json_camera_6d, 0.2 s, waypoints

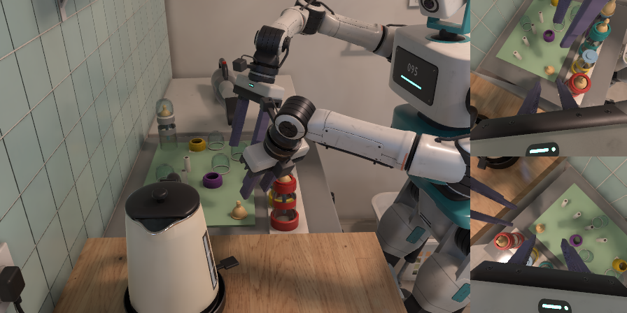R 21 -24 1130, -24 93 27, -59 -36 73, 67. L 44 72 1026, -24 54 80, 85 -28 44, 41. Base. Camera 679, -4 -88 -47
{"right": {"position": [0.021, -0.024, 1.130], "rotation": [-0.775, -0.012, -0.632, -0.586, -0.360, 0.726], "gripper": 0.067}, "left": {"position": [0.044, 0.072, 1.026], "rotation": [-0.465, -0.792, 0.396, 0.852, -0.279, 0.443], "gripper": 0.041}, "base": [0.000, 0.000, 0.000]}

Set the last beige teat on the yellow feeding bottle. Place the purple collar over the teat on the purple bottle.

{"right": {"position": [-0.015, -0.030, 1.171], "rotation": [-0.794, -0.024, -0.608, -0.558, -0.370, 0.743], "gripper": 0.067}, "left": {"position": [0.028, 0.070, 1.060], "rotation": [-0.339, -0.818, 0.464, 0.927, -0.207, 0.313], "gripper": 0.026}, "base": [0.000, 0.000, 0.000]}
